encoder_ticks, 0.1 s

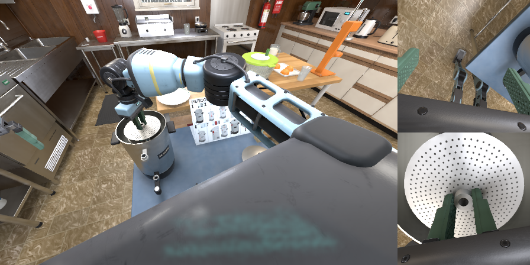R joints 104 1 -100 56 -80 86 5, 545 -2 338, 0 -1 -100, -75 66 -1, 22. L joints 118 51 -105 90 -77 91 -125, 486 332 411, -1 0 -100, 31 -95 0, 110. Torso joints 515. Base. Head -27 47. Camera 87 -36 719, 60 -30 -74, -45 -89 0
3232,2063,911,2685,1138,3021,2103,22,3392,2633,854,3073,1172,3088,625,110,515,0,0,2048,1744,2588

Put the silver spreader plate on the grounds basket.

3228,2063,909,2687,1135,3017,2104,0,3392,2633,854,3073,1172,3088,625,110,515,0,0,2048,1743,2588
